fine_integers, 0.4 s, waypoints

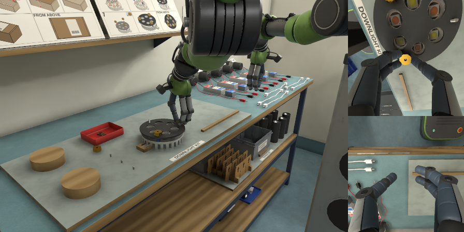R 302 -426 132, -1 0 -100, -8 100 0, 36, tips 0 -27 146, 12 26 147, -12 26 147. L 393 -58 78, -2 1 -100, 96 -28 -2, 18, tips 0 19 145, 12 -16 147, -12 -16 147. Base. Camera -129 582 425, 60 -70 -38, -76 -65 0
30216,-42647,13218,1268,-31336,-71,3625,0,-2716,14567,1152,2608,14659,-1152,2631,14657,39339,-5847,7775,-24975,-18672,148,1752,0,1874,14492,1151,-1602,14651,-1152,-1574,14708,0,0,0

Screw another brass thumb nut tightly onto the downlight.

30255,-42666,13199,1269,-31337,-68,3647,0,-2776,14567,1152,2599,14664,-1152,2674,14677,39441,-5895,7848,-25201,-18534,120,2268,0,2044,14480,1152,-1830,14615,-1152,-1793,14669,11,16,3
